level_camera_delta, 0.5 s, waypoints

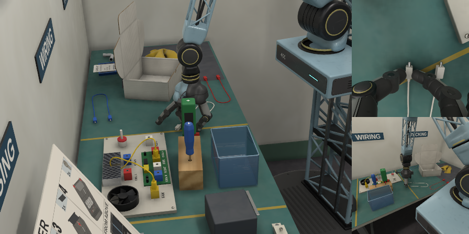R 18 870 1482, 1 100 -1, -90 1 44, 8, tips 0 -20 175, 30 120 161, 0 12 177, -30 120 161. Base. Camera 893, -2 49 87, 100 5 0

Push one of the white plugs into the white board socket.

R488485494498510503492t500510497i500485510m500487495r500485510 B500500500
